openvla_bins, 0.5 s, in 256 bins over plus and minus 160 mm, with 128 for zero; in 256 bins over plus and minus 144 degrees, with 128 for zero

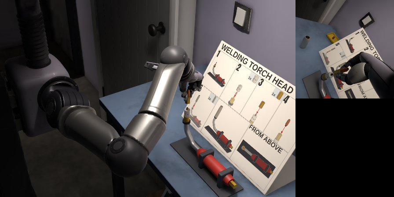R 121 -8 1202, 1 81 59, 63 -46 62, 3, tips 13 28 104, 13 50 105, 6 38 53, -9 36 47. Base. Camera 894, -1 -81 -58

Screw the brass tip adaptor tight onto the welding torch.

128 131 129 128 127 127 0 128 128 128 128 128 128 128 128 128 128 128 128 128 128 128
